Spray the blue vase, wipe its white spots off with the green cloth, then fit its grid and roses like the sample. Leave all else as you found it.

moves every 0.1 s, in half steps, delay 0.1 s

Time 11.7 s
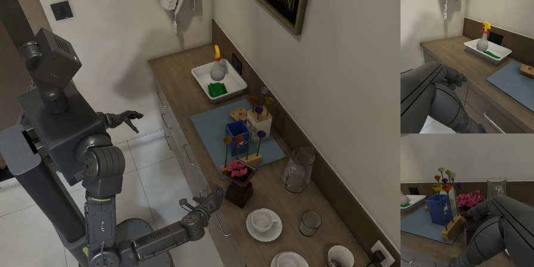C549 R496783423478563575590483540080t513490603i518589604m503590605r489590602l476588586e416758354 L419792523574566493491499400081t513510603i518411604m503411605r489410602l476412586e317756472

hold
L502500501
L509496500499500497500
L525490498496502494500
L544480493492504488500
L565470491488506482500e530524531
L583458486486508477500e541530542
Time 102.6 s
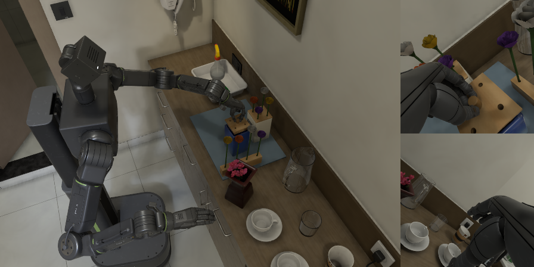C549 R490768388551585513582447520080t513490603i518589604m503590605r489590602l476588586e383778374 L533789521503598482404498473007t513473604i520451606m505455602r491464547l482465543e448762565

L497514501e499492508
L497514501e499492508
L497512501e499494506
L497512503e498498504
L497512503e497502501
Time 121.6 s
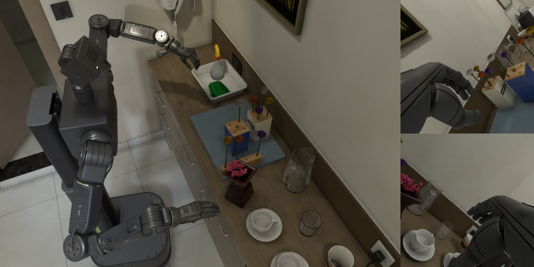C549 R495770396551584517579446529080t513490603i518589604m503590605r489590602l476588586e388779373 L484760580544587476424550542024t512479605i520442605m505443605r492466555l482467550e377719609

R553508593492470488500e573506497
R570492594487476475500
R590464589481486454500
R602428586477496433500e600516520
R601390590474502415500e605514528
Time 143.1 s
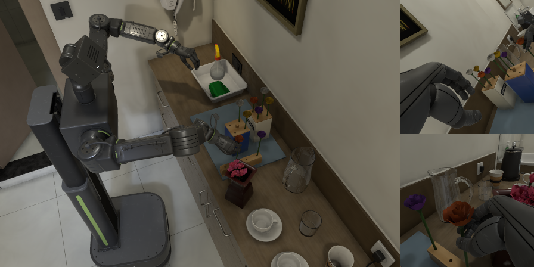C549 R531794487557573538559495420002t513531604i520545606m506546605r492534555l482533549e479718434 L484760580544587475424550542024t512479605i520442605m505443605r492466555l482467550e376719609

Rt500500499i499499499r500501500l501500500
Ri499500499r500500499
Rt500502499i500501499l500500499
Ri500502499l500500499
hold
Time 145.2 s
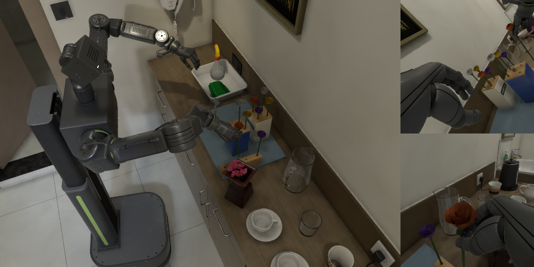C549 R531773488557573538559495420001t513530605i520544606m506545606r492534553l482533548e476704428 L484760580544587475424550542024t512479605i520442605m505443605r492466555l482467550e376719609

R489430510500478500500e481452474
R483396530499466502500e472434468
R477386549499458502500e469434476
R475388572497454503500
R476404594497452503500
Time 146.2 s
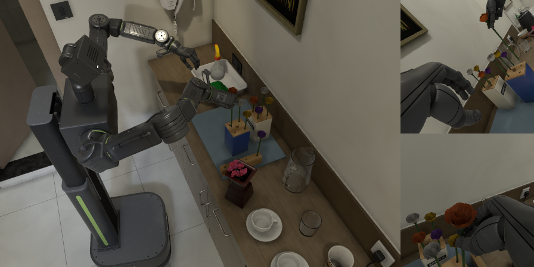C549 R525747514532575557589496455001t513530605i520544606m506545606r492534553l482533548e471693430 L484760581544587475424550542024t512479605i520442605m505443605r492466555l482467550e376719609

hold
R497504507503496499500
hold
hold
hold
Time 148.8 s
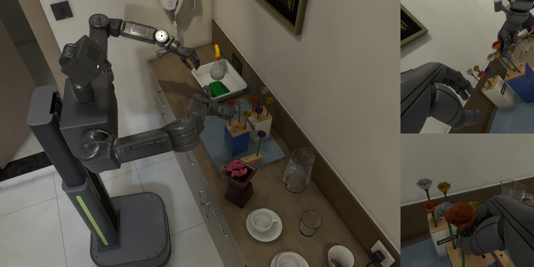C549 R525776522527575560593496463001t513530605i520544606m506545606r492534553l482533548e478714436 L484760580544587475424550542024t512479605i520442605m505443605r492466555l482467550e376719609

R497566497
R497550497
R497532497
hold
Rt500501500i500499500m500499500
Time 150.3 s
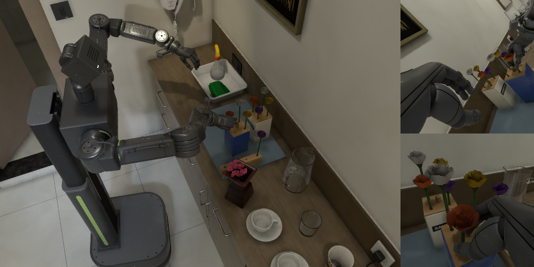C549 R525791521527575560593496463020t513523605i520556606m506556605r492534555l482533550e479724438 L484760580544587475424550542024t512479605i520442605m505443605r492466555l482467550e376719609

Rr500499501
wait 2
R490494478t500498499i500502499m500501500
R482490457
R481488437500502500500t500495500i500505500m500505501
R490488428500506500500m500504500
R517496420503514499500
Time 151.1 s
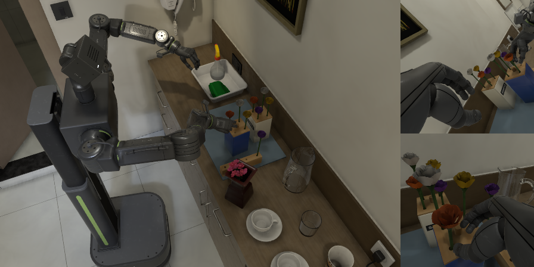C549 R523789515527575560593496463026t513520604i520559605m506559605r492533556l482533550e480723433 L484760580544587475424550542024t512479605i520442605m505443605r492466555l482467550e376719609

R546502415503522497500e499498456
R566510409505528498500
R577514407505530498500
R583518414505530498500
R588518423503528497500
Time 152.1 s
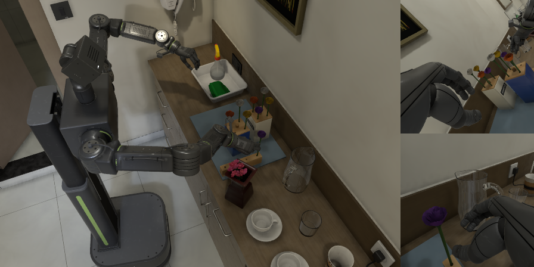C549 R548793489545572553579497438029t512518605i520561606m506561605r492533556l482533550e479727422 L485760580544587475424550542024t512479605i520442605m505443605r492466555l482467550e376719609

hold
hold
R510508513t500505500i500496500m500498500
R521516527i500495500m500495500
R528520536t500503500i500499500m499500500
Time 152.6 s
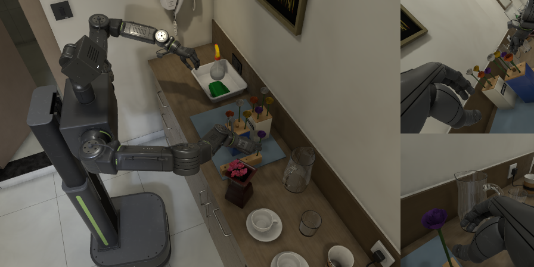C549 R550794489546572552578496437026t513520605i520559606m506560605r492533556l482533550e480728423 L484760580544587476424550542024t512479605i520442605m505443605r492466555l482467550e376719609

R527518533t500503499i500498499m499499500r500500499
R524516530t500501500i500499500m500498500r500501500
R521514527i500498500
R514510517
hold
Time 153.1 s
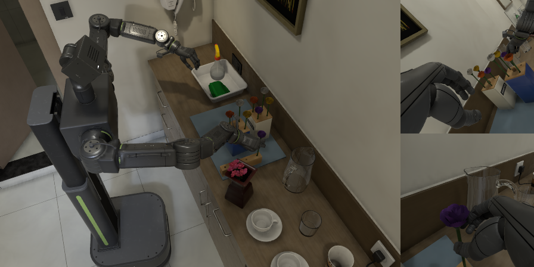C549 R555798496545572552578496437020t513523605i520556605m506556605r492534555l482533550e480733432 L484760580544587475424550542024t512479605i520442605m505443605r492466555l482467550e376719609

hold
Rt500503500i500497500m500498500
R499498497t500505500i500495500m500495500
Rt500505500i500495500
Rt500505500i500494500m500495500
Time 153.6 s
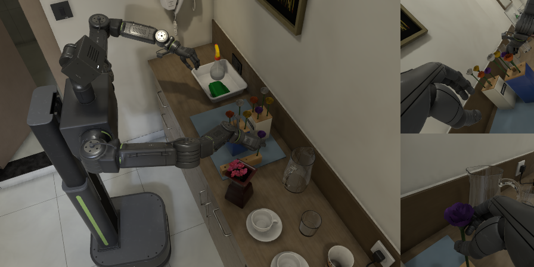C549 R556798497546572552578496437013t513526605i520552606m506553605r492534556l482533550e480734434 L484760580544587475424550542024t512479605i520442605m505443605r492466555l482467550e376719609

Ri500497500
Rt500503499m500499500r500500499
Rt500502500i500498500m500498500r500499500
Rt500502499i500498499
Rm500499500r500500499l500500499
Rt500504500i500495500m500496500r499500500l500500501
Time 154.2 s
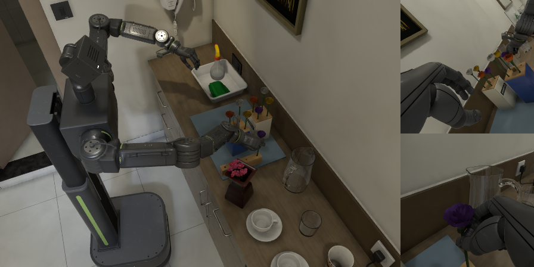C549 R556798497546572552578496437003t513531604i520547605m506548605r492533556l482533550e480734434 L484760580544587475424550542024t512479605i520442605m505443605r492466555l482467550e376719609

Ri500496500m500495500
Rt500498500i500495500r500500501l500500501
Rt500502499i499499499m499499499r501500500
Rr500500499l500500499
Rm500501499r500500498l500500498
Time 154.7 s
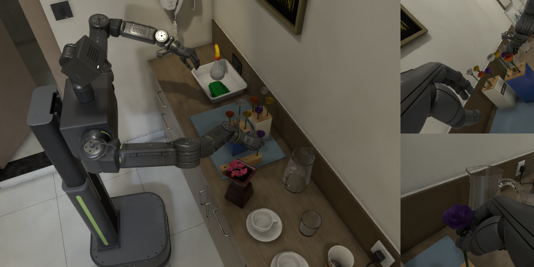C549 R556798497546572552578496437002t513530605i520544605m505545605r492534556l482533550e480734434 L484760580544587475424550542024t512479605i520442605m505443605r492466555l482467550e376719609

hold
hold
R499470497
R499442497
R499416497
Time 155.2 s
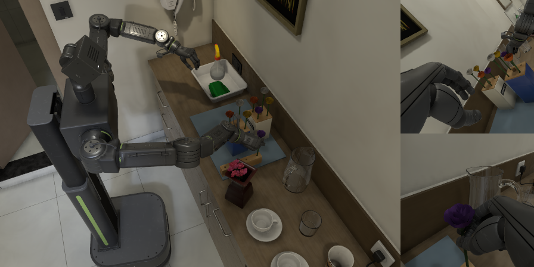C549 R556796497546572552578496437002t513532604i520545605m506547605r492534554l482533548e480734434 L484760580544587475424550542024t512479605i520442605m505443605r492466555l482467550e376719609

R496406498e499436487
R496408498
R496418498
R496444498
Rr500501499
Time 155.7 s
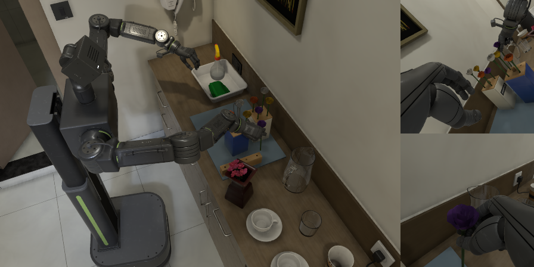C549 R556779497546572552578496437002t513532604i520545605m506547605r492534554l482533548e480722430 L484760580544587475424550542024t512479605i520442605m505443605r492466555l482467550e376719609

R499488497
hold
hold
hold
R480478502498496499500
R458456506497490501500
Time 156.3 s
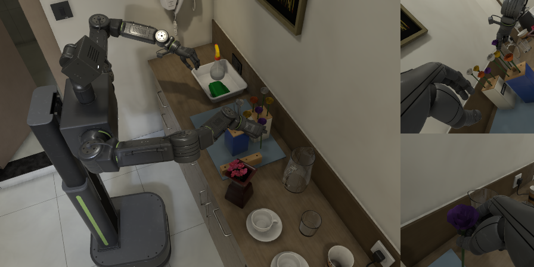C549 R556777497546572552578496437002t513532604i520545605m506547605r492534553l482533548e479720430 L484760580544587475424550542024t512479605i520442605m505443605r492466555l482467550e376719609

R439430506497486503500
R424416504497482503500
R415410505494478504500
R413410510494474504500
R414422528493472506500
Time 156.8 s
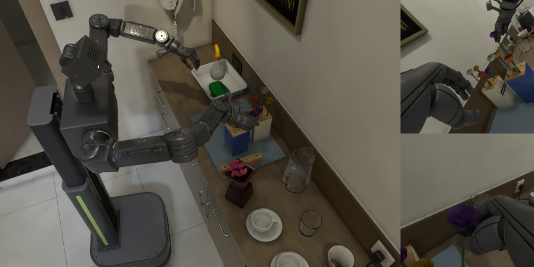C549 R545765499540574555583496445002t513532604i520545605m506547605r492534553l482533548e477710423 L484760580544587475424550542024t512479605i520442605m505443605r492466555l482467550e376719609

R420438548493470506500
R436460562493474506500e491464526
R456480561494480504500
R475492543497488503500
hold
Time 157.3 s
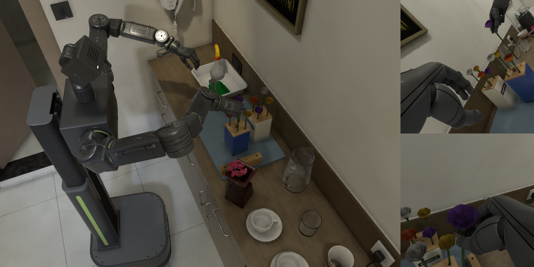C549 R531754508527577557592496461002t513532604i520545605m506547605r492534553l482533548e474700423 L484760580544587475424550542024t512479605i520442605m505443605r492466555l482467550e376719609

hold
hold
hold
hold
R498510499
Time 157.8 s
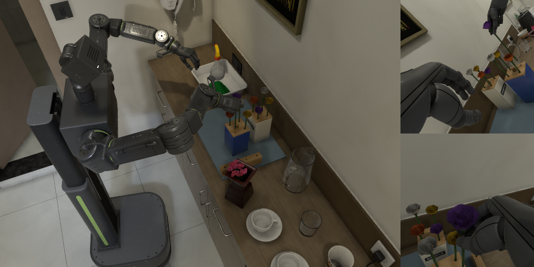C549 R529753511525578557593497463002t513532604i520545605m506547605r492534553l482533548e474700425 L484760580544587475424550542024t512479605i520442605m505443605r492466555l482467550e376719609

R498520499
R497530497
R497534497
R497536497
R499532497
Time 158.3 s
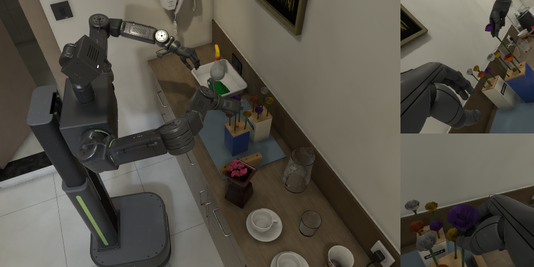C549 R529758511525578557593497463002t513532604i520545605m506547605r492534553l482533548e475702425 L484760580544587475424550542024t512479605i520442605m505443605r492466555l482467550e376719609

R499524497
hold
hold
hold
hold
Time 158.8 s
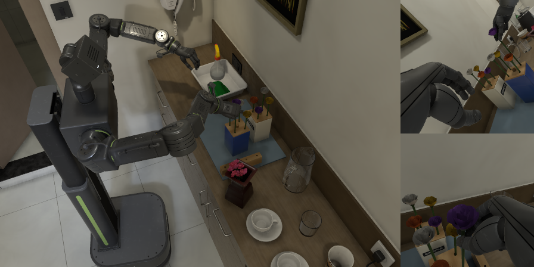C549 R529762511525578557593497463002t513532604i520545605m506547605r492534553l482533548e476705426 L484760580544587475424550542024t512479605i520442605m505443605r492466555l482467550e376719609

R497518497
R497542497
R500570496
R500590496
R500602496e514560519
R499604497
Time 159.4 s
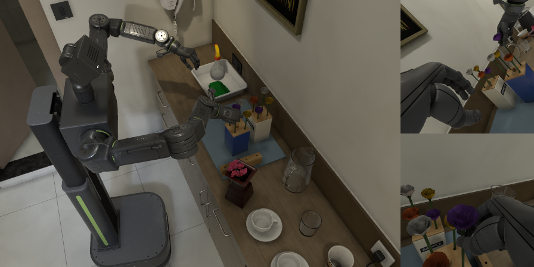C549 R530771511525578557593497463002t513532604i520545605m506547605r492534553l482533548e478711427 L484760580544587475424550542024t512479605i520442605m505443605r492466555l482467550e376719609

R497596497
R497584497
R497568497
R497552497
R497532497
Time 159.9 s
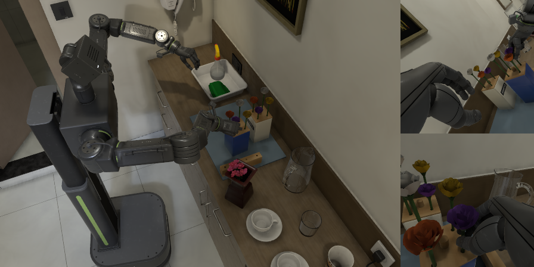C549 R530790511525578557593497463002t513532604i520545605m506547605r492534553l482533548e480722430 L484760580544587475424550542024t512479605i520442605m505443605r492466555l482467550e376719609

Ri501500500
Rt500501500i501500500
R499500497t500499500i500501500m500501500
Rt500498500i499501500m500502500
Rt500497500i499502500m500503500
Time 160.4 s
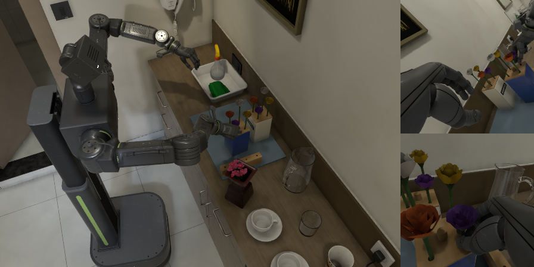C549 R530794511525578557593497463002t513531605i521546605m506547605r492534553l482533548e480725430 L484760580544587475424550542024t512479605i520442605m505443605r492466555l482467550e376719609

Rt500497500i500503500m500503500
Rt500494500i500508500m500506500r500500501l500500501
Rt500494500i500508500m500506500
Rr500500502
hold
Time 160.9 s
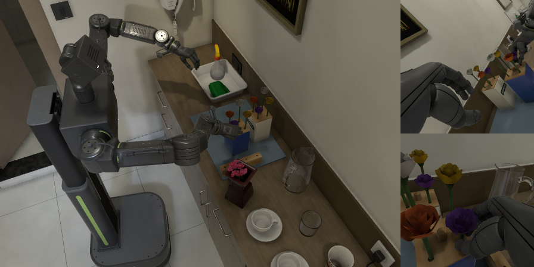C549 R530795511525578557593497463014t512526605i520553605m506553605r492534554l482533549e480725430 L484760580544587475424550542024t512479605i520442605m505443605r492466555l482467550e376719609

Rl501500501
Rr500499501
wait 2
R489494476t500498500i500502500m500502500 Lt500505500i500495500m500495500
R478488451 Lt500510500i500490500m500489500
R467474431 Lt500515500i500485500m500485500
R458460425 Lt501518500i500483500m500483500
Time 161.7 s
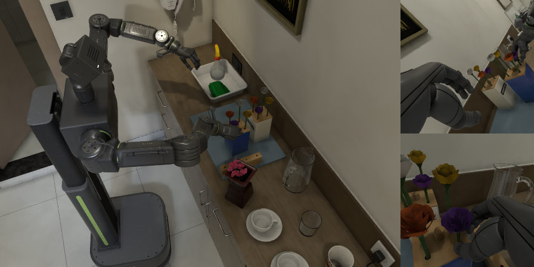C549 R529794508526578557593497463022t512522605i520557605m506557605r492533556l483533550e480725428 L484760581544587475424550542032t512483605i520438605m505438605r492466555l482467550e376719609

R451436422e484444421 Lt501519500i500482500m500482500
R442418423t500497500i500502500m500502500e476432415 Lt500518498i500485500m500482500
R436404422t500492500i500508500m500508500e467424411 Lt500512498
R434398421t500487500i500513500m500513500e457426407 Li500494499
R432394420t500483500i500517500m500517500e448428403
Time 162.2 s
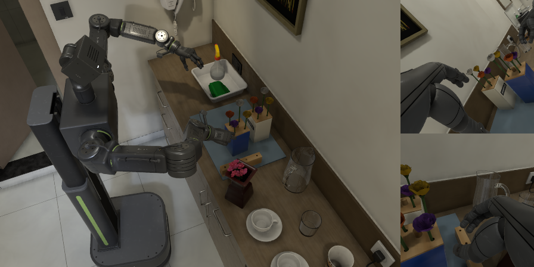C549 R519782493526578557593496463028t512519605i520559605m506560605r492533556l483533550e476714411 L484760580544587475424550542081t513508604i520414605m505412606r492466555l482467550e376719609

R436396422t500482500i500518500m500518500e441434405
R441408431t500481499i500518499m500518500e442446418
R452426444t501485499i500514499m499515500e449460432
R468452464e465474456
hold
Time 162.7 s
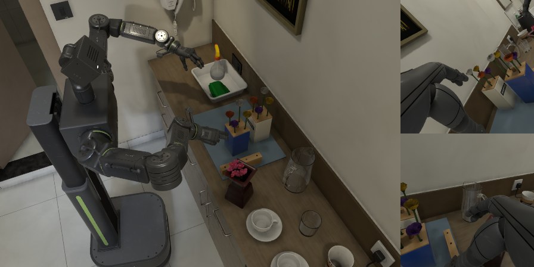C549 R507762479526578557593497463080t512493604i520586605m506586606r492533556l483533550e465702393 L484760580544587475424550542081t513511603i520412605m505410605r492466555l482467550e376719609

R493490491t500499500m500501500
hold
hold
hold
hold
hold
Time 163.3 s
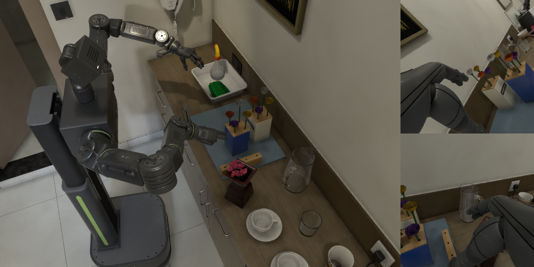C549 R505759476525578557593497463080t513489603i520589604m505590605r492533556l483533550e463700390 L484760580544587475424550542081t513511603i520412605m505410605r492466555l482467550e376719609

L497498497
L496498494
hold
hold
hold
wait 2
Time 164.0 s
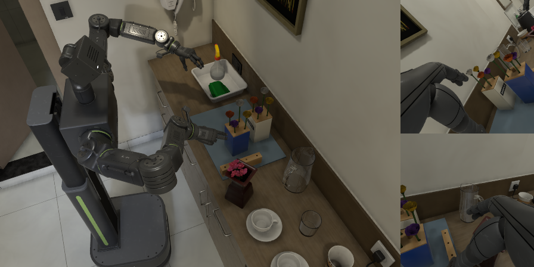C549 R505759476525578557593497463080t513489603i520589604m505590605r492533556l483533550e463700390 L484760580544587475424550542081t513511603i520412605m505410605r492466555l482467550e376719609

hold
hold
hold
hold
hold
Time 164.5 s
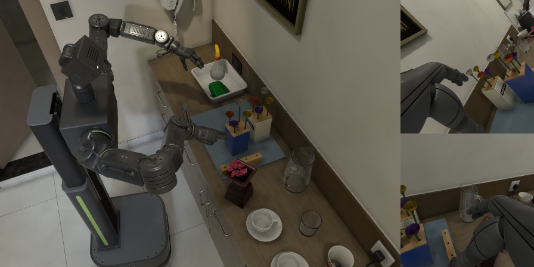C549 R505759476525578557593497463080t513489603i520589604m505590605r492533556l483533550e463700390 L484760580544587475424550542081t513511603i520412605m505410605r492466555l482467550e376719609

done
